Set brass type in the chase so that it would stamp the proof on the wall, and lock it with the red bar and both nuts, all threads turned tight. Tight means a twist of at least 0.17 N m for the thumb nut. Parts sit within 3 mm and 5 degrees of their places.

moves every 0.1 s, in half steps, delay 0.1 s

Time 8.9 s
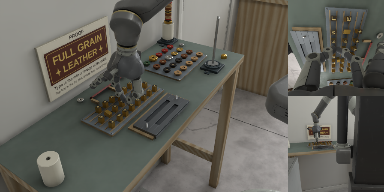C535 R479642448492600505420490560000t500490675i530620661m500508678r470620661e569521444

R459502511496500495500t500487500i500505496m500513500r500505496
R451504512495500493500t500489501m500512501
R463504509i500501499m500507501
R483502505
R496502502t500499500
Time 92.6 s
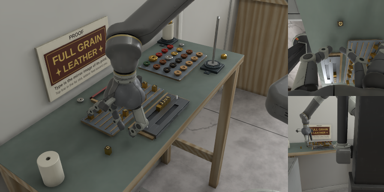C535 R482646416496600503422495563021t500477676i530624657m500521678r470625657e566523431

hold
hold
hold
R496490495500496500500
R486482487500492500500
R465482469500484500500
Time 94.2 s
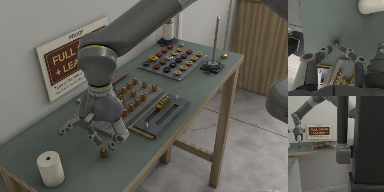C535 R466646402495600502409494541021t500477676i530624657m500521678r470625657e556535426

R500500500
hold
hold
R496500495500506500500
R491504489499510498500
R494516492
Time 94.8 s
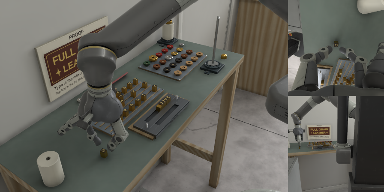C535 R465647400495600502411495545021t500477676i530624657m500521678r470625657e555537425

R497526499500502500500
R500524500
R502518499
R502512499
R500506500
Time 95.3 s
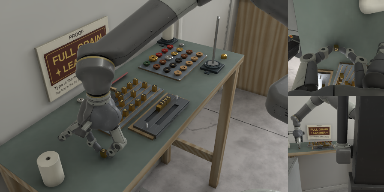C535 R465652400496600502411495546021t500477676i530624657m500521678r470625657e553539424

hold
R500500500
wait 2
Rt500505500m500495500
hold
Rt500505500m500495500
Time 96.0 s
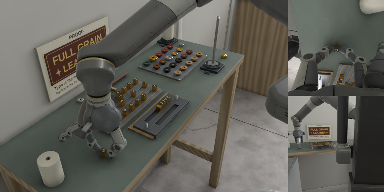C535 R465653400495600502411495546015t500479676i530624657m500518678r470625657e553539424

Rt500505500m500495500
Rt500502499m500496498
Rt500505498i500495505m500491496r500497503
Rt500508496i500493506m500485493r500492506
Rt500509496i500493506m500486494r500491507
R500494500i500492506m500486495r500492506
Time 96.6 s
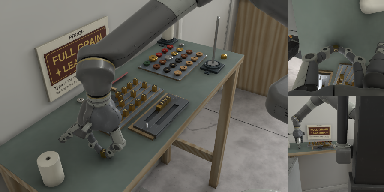C535 R465653400495600502411495546011t500481676i530619662m500516677r470619662e553539424

R500484500t500509497i500492506r500492506
R500476500i500492506r500492505
R502470499i500492505r500492505
R503468503i500492505r500492505
R508464509r500492505
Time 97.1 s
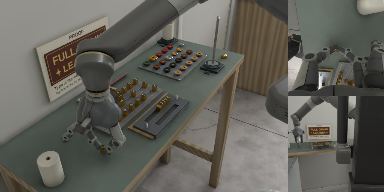C535 R465647400495600502411495545011t500482675i530608670m500516678r470607670e555536425

R521470524501502502500i500494503r500492505
R539480542501504502500
R554490560503506503500i500496502r500496502
R559496568504508505500i500495502r500499500
R564500569502506506500e551452533
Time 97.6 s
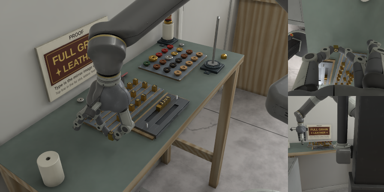C535 R474642411493600504413492548011t500482675i530600674m500516678r470598675e565524430

R564500569502506506500i500496502r500499500e550456531
R565500570504506505500i500497501r500497501
R564498569504506505500
R564500569504508505500
R564500569504508505500
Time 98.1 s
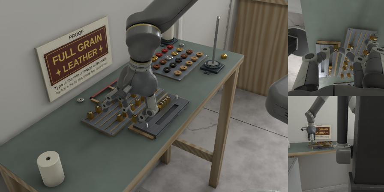C535 R491642430487599507417485553011t500482675i530594676m500516678r470595676e580513437

R560500566506506504500
R553500558506504504500
R539500542503504503500
R524500525
R510502513
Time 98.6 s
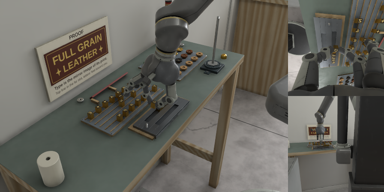C535 R505642445483598512420479557011t500482675i530594676m500516678r470595676e590507439

R504508505
R500508500
R499506498
hold
hold
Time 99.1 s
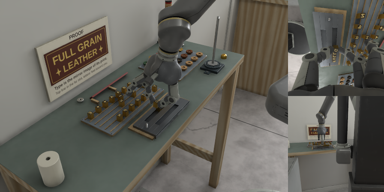C535 R506644446484598512420480557011t500482675i530594676m500516678r470595676e589508439

hold
R501510502
R501520502
R501522502
R503518501
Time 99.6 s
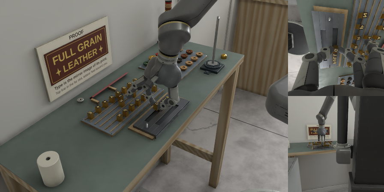C535 R506647446484598512420480557011t500482675i530594676m500516678r470595676e587509439

R503512501
R501506502
R503504501
R504502498499500498500
R503502501496500495500
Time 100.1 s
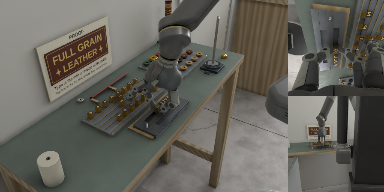C535 R506649446484598512420480557011t500482675i530594676m500516678r470595676e585509439

R500502506494500492500
R498504505494500492500
R497502503495500493500
R498502501497500497500
hold
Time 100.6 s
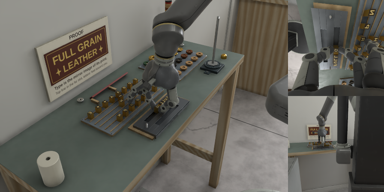C535 R506650447490599507419488557011t500482675i530594676m500516678r470595676e583511443

hold
Rt500504498m500493497
Rt500499500m500499500
Rt500498500m500501500
Rt500497500m500502500
Rt500496500m500502499
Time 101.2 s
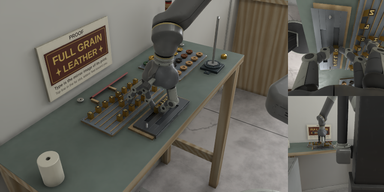C535 R506650447490599507419488557014t500481675i530594676m500518678r470595676e583511443

hold
Rm500501500
Rt500497501
R502496499
R502488499t500497501
R501480502t500499501i500507497r500507497
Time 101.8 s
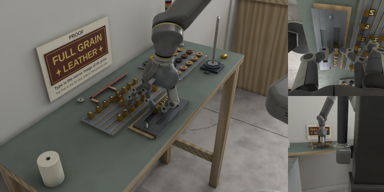C535 R506649447490599507419488557019t500478675i530594676m500520678r470595676e584511443

R501474502i500513494m500501500r500512494
R494476502i500517491r500518489
R486480502i500516490r500516490
R466488506498502496500i500515489r500515489
R438494513496502495500i500513490r500511491
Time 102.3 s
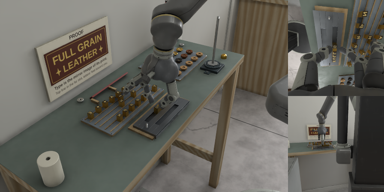C535 R504643447490599507419488557021t500477676i530613666m500521678r470614665e584510443

R421500518495504493500r500508494
R419500519495504493500i500505496
R436498514496502495500r500502498
R463496509i500501499
R483500505
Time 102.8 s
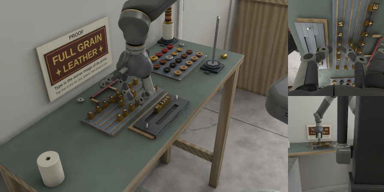C535 R485643451496600503420495560021t500477676i530624657m500521678r470624658e571520447

R494504502
R500508500r500501500
R500506500
R502504499
hold
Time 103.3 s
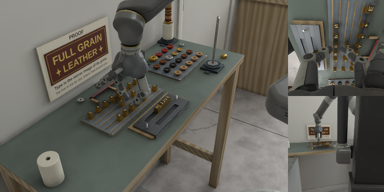C535 R484644452496600503420495560021t500477676i530625657m500521678r470625656e570521447

hold
hold
R500514500
R502526499
R501528497
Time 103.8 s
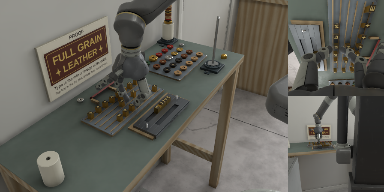C535 R484647451496600503420495560021t500477676i530625657m500521678r470625657e569522447

R500520500
R500512500
R500506500
hold
hold
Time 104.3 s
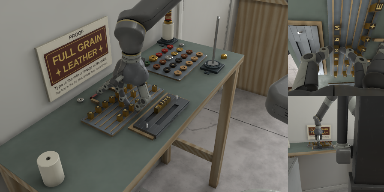C535 R484650451495600503420494560021t500477676i530625657m500521678r470625657e568523447

Rt500505500m500496500
Rt500506500m500495500
Rm500495500
Rt500506500m500498500
Rt500503499i500499501m500495498
Rt500506497i500495504m500490496r500497503
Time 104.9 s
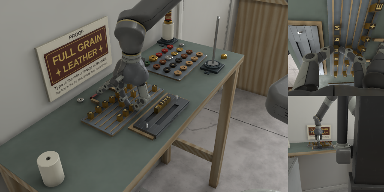C535 R484650451495600503420494560013t500482677i530625657m500518679r470625657e568523447

Rt500508495i500493506m500484493r500492507
Rt500509496i500492506
Ri500492506m500484494r500491507
R502490499t500509497i500492506r500491507
R502478499i500492505r500492506
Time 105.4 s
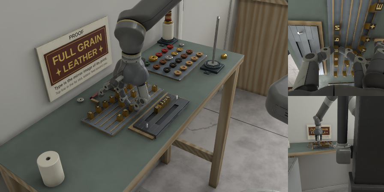C535 R484650451495600503420494560011t500483675i530615665m500517678r470615665e568523447

R508466499i500492505r500494504
R519462494503498503500i500492505m500485494
R542470482506498508500i500492505
R566484470509498511500i500492505r500497502
R573494467510498513500i500493504r500496502
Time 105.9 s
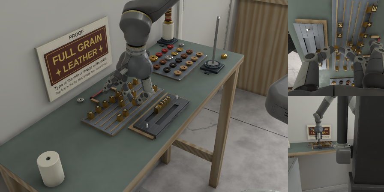C535 R491642449491599506420489559011t500482676i530602673m500516678r470608670e579514443

R567498469509498511500
R546500480507500506500
R524502490503500503500i500499500r500496502
R509508496
R502508499i500499500r500496502
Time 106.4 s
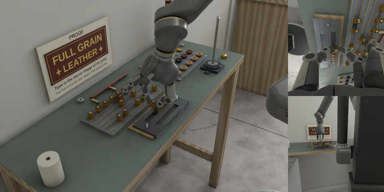C535 R504642443483598512421479557011t500482676i530597676m500516678r470602673e588508438

R500506500i500498501r500497501
R500504500
Rr500497501
Rr500496501
hold
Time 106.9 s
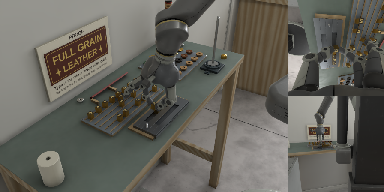C535 R504644443483598512420479557011t500482676i530595677m500516678r470595676e587508438

hold
R500510500
R502520499501500502500
R503522501
R501518502
R501512502
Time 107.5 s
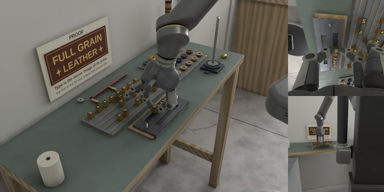C535 R504648443483598512421479557011t500482676i530595677m500516678r470594676e585510438

R500506500
R502502499
R504502498499500498500
R503504501496500495500
R500504504494500492500
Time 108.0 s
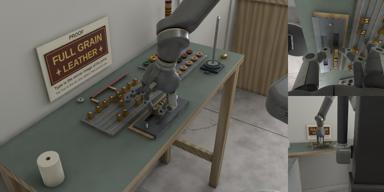C535 R504649443484598512420480557011t500482676i530595677m500516678r470594676e584510438

R499502507494498492500
R497502503495498493500
hold
hold
R500502500t500507497m500489496
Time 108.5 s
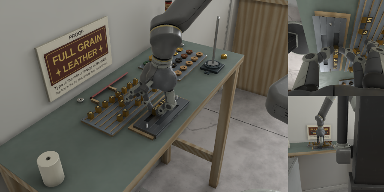C535 R504650444489599508419487557011t500482676i530595677m500516678r470594676e582512441

Rt500502499m500496499
Rt500499500m500501500
Rt500498500m500502500
Rt500496500m500502499
hold
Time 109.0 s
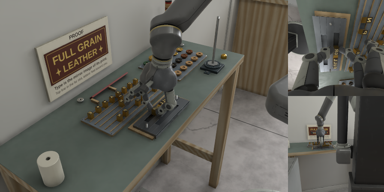C535 R504650444489599508419486557014t500482675i530595677m500519678r470594676e582512441

Rt500495501i500504498m500501500r500504498
Rm500501500
R500500500t500495501
R500492500
R500484500
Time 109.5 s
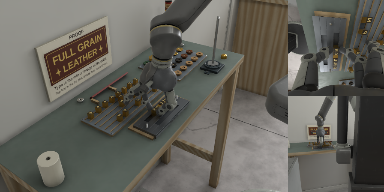C535 R504650444489599508419487557019t500478675i530598675m500520678r470597674e582511441

R501476502t500499500i500510494r500510495
R501474502i500516490r500514492
R493478505t500501500i500516490r500519488
R482484510499502498500i500514490
R457492522i500511492r500509494
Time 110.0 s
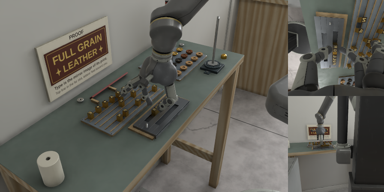C535 R503644444489599508419486557021t500477676i530614665m500521678r470614665e584510441

R435498536498500496500i500509493r500506496
R422500546496500495500r500505496
R414500549496502495500r500504496
R413500550497502497500r500503497
R413500550497502497500i500501499
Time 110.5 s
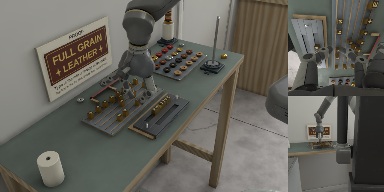C535 R484643455493600505419492559020t500477676i530624658m500521678r470623658e569522449

R422498546
R434498539499500498500
R456496525
R477498512
R491502504
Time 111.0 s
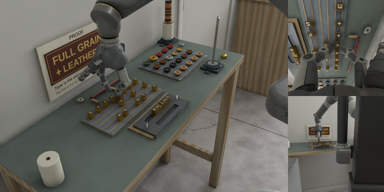C535 R466643465496600503419495559020t500477676i530625657m500521678r470624657e559534453

R498508501
R500508500
hold
R502500499
hold
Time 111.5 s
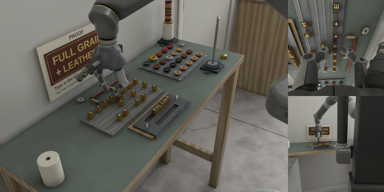C535 R466644465496600504420494559020t500477676i530625657m500521678r470624657e558534453

hold
hold
R500514500
R500528500498498501500
R500528500
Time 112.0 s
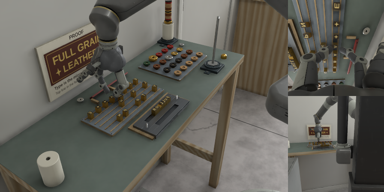C535 R466647465495600503419495559020t500477676i530625657m500521678r470624657e558536453

R500518500
R502512499
hold
R500502500
hold
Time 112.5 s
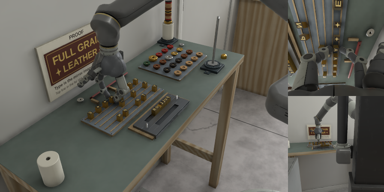C535 R466650465495600503419495558020t500477676i530625657m500521678r470624657e557537454

R500500500
hold
Rt500503500m500497500
Rt500504500m500496500
Rt500504500
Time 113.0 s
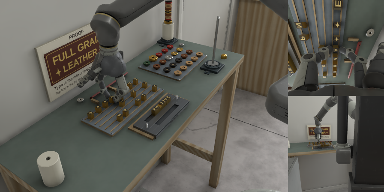C535 R466650465495600503419495558016t500479676i530625657m500519678r470624657e557537454

Rt500504500m500496500
Rt500501500m500499500
Rt500503499i500497502m500494498r500499502
Rt500506497i500493506m500489495r500496504
Rt500509496i500493506m500486494r500493506
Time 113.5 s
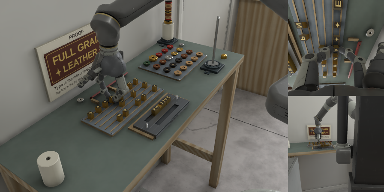C535 R466650465495600503419494558012t500481676i530622659m500516678r470623658e557537454

Ri500492506r500493506
R500490500t500509497i500492506m500487495r500492506
R500480500i500492506r500492506
R500472500i500492505r500492506
R502470499i500492505r500492505
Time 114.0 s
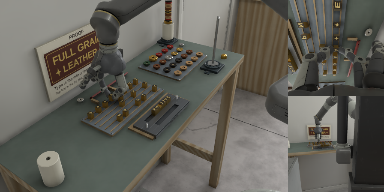C535 R466647465495600503419494558011t500482675i530610668m500516677r470612667e558535453

R507474497i500492505r500492505
R519482488502500499500i500492505r500493504
R540488472503500503500i500492504r500493504
R560490457505500507500
R576492448506500508500r500495502
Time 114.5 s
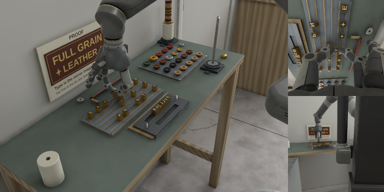C535 R474642459493600505419491558011t500482675i530598675m500516677r470601674e565526449

R582498443505500507500i500497501
R584500443505500507500r500497501
R582500443505500507500r500496501
R576500448505500507500
R562500456504500505500
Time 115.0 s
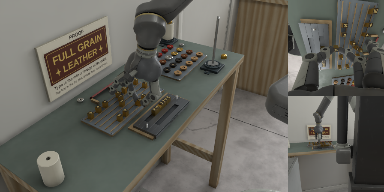C535 R496642444484598510420481558011t500482675i530595676m500516677r470594676e583511440

R540500472503500503500
R522502484
R508506494
R502510499
R500508500
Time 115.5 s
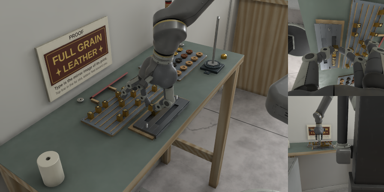C535 R502643440483598512421479557011t500482675i530595676m500516677r470594676e586509437

hold
R500500500
hold
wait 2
R503510501501502502500
R503520501504502505500
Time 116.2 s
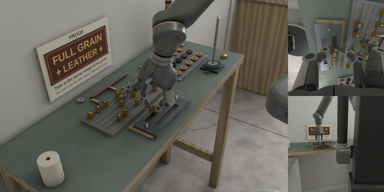C535 R502644440483598512421479558011t500482675i530595676m500516677r470594676e586509436

R503522501
R502518499
R503512501
R501506502
R502504499
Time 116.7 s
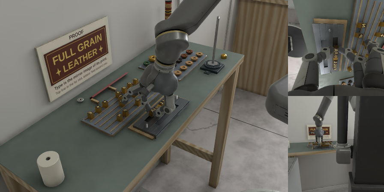C535 R502649440481597514422477558011t500482675i530595676m500516677r470594676e583510435

R504502498497500499500
R503502503496500495500
R499502507494500492500
R497504503494500492500
R497502503495500493500
